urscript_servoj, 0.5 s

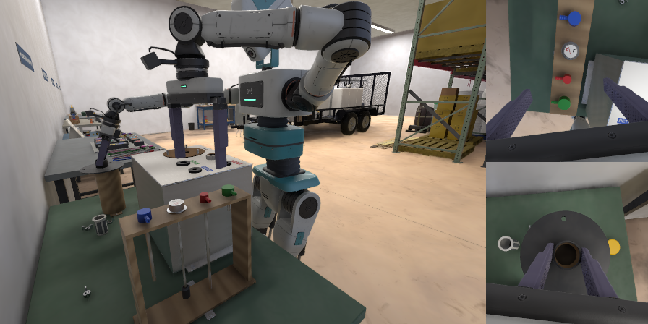R joints 89 18 -98 27 -89 64 14, 746 -295 252, 37 -3 -93, -6 -100 0, 48. L joints 131 58 -123 94 -70 92 -123, 460 360 390, 0 0 -100, 44 -90 0, 128. Torso joints 399. Base. Camera 576 847 522, -40 -87 -28, -91 42 -2
servoj([1.5516, 0.3065, -1.7062, 0.4689, -1.5463, 1.1222, 0.2456]) # right
rq_move(160) # right
servoj([2.2820, 1.0102, -2.1383, 1.6406, -1.2144, 1.6082, -2.1554]) # left
rq_move(0) # left
set_torso([0.399])
set_base([0.000, 0.000, 0.0000])

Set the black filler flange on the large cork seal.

servoj([1.7124, 0.4718, -1.7252, 0.8559, -1.5819, 1.2383, 0.4669]) # right
rq_move(180) # right
servoj([2.2838, 1.0134, -2.1384, 1.6441, -1.2154, 1.6085, -2.1547]) # left
set_base([0.000, 0.000, 0.0001])
